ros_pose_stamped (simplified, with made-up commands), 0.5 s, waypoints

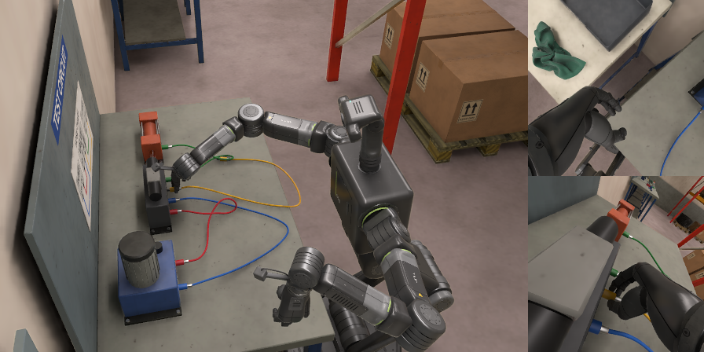R 607 -349 906, 18 -1 -98, -5 -100 0, 11, tips 15 32 124, 24 59 125, 7 57 125, -10 43 56, -22 42 51. L 387 357 1112, 4 -69 -72, -19 -72 67, 32, tips 15 -23 124, 24 -70 126, 6 -70 125, -10 -41 66, -21 -39 59. Base. Camera 607 1113 2264, -17 -72 -67, -98 21 1
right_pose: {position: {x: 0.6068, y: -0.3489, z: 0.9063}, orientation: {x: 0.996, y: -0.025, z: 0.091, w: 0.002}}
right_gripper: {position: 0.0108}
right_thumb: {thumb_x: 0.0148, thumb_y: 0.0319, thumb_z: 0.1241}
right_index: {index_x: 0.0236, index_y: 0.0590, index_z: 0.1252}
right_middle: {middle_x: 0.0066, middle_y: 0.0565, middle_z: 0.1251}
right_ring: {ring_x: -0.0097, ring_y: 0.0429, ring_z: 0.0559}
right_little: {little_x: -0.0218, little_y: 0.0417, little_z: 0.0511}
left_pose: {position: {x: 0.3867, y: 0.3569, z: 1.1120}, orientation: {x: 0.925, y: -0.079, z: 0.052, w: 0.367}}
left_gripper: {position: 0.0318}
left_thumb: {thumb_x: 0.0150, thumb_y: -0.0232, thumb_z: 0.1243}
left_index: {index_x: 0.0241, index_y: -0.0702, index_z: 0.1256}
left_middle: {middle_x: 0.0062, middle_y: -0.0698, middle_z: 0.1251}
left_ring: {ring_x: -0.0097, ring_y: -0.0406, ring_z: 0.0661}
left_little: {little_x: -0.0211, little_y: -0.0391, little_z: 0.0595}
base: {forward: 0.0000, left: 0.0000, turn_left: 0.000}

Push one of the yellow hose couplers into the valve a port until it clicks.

right_pose: {position: {x: 0.6215, y: -0.3463, z: 0.9042}, orientation: {x: 0.993, y: 0.007, z: 0.116, w: 0.000}}
right_gripper: {position: 0.0000}
right_thumb: {thumb_x: 0.0206, thumb_y: 0.0737, thumb_z: 0.1020}
right_index: {index_x: 0.0198, index_y: 0.0379, index_z: 0.1161}
right_middle: {middle_x: 0.0047, middle_y: 0.0360, middle_z: 0.1131}
right_ring: {ring_x: -0.0098, ring_y: 0.0432, ring_z: 0.0557}
right_little: {little_x: -0.0212, little_y: 0.0413, little_z: 0.0511}
left_pose: {position: {x: 0.3857, y: 0.3566, z: 1.1124}, orientation: {x: 0.925, y: -0.079, z: 0.052, w: 0.367}}
left_gripper: {position: 0.0321}
left_thumb: {thumb_x: 0.0152, thumb_y: -0.0233, thumb_z: 0.1243}
left_index: {index_x: 0.0240, index_y: -0.0701, index_z: 0.1256}
left_middle: {middle_x: 0.0070, middle_y: -0.0702, middle_z: 0.1251}
left_ring: {ring_x: -0.0098, ring_y: -0.0407, ring_z: 0.0654}
left_little: {little_x: -0.0209, little_y: -0.0390, little_z: 0.0595}
base: {forward: 0.0002, left: 0.0000, turn_left: 0.000}
